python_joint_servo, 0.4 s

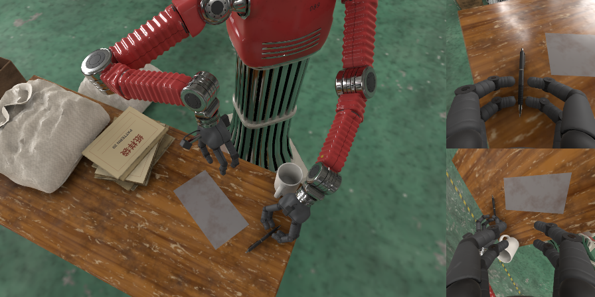R joints 22 73 -11 133 -106 90 27, 410 -350 201, 33 9 -94, -89 -30 -34, 45, tips 18 -31 147, 18 30 147, -18 31 147, -18 -30 147. L joints 56 -15 -59 40 -117 44 -127, 599 -257 15, 22 -68 -69, -95 -31 0, 17, tips 18 17 130, 18 -16 130, -18 -15 130, -18 16 130. Torso joints 454. Camera 818 -486 1015, -47 17 -86, 34 94 -1
right.servo_j([0.385, 1.275, -0.193, 2.330, -1.850, 1.577, 0.473])
right.gripper.move(0.045)
right.move_thumb(0.018, -0.031, 0.147)
right.move_index(0.018, 0.030, 0.147)
right.move_middle(-0.018, 0.031, 0.147)
right.move_ring(-0.018, -0.030, 0.147)
left.servo_j([0.978, -0.257, -1.025, 0.696, -2.038, 0.776, -2.216])
left.gripper.move(0.017)
left.move_thumb(0.018, 0.017, 0.130)
left.move_index(0.018, -0.016, 0.130)
left.move_middle(-0.018, -0.015, 0.130)
left.move_ring(-0.018, 0.016, 0.130)
torso.move(0.454)

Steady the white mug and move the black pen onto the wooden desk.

right.servo_j([0.383, 1.275, -0.193, 2.330, -1.851, 1.576, 0.473])
right.move_index(0.018, 0.031, 0.147)
right.move_ring(-0.018, -0.031, 0.147)
left.servo_j([0.991, -0.202, -1.026, 0.850, -2.113, 0.884, -2.081])
left.gripper.move(0.024)
left.move_thumb(0.018, 0.021, 0.130)
left.move_index(0.018, -0.021, 0.131)
left.move_middle(-0.018, -0.021, 0.130)
left.move_ring(-0.018, 0.021, 0.130)
